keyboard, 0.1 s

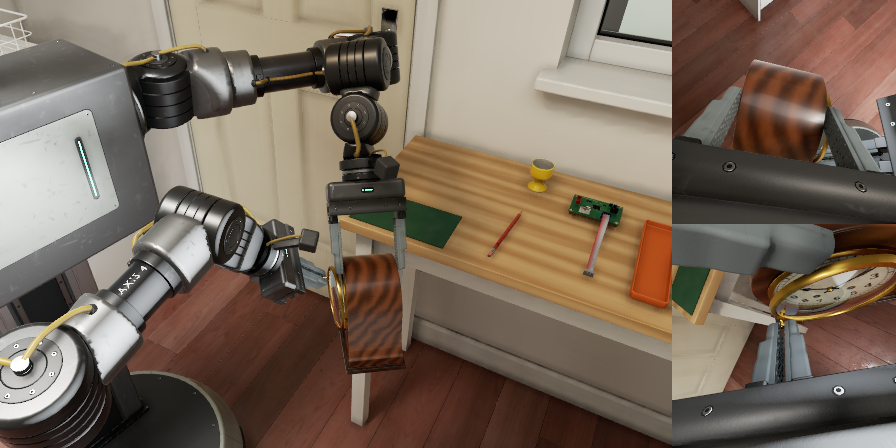R -30 613 636, 57 73 39, 20 33 -92, 4. L 49 550 602, 7 80 -60, -99 -1 -12, 80. Camera 1496, 0 62 78, 100 0 0

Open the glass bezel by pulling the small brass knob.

R> a7 s4 k1 q4 x4 L> x10
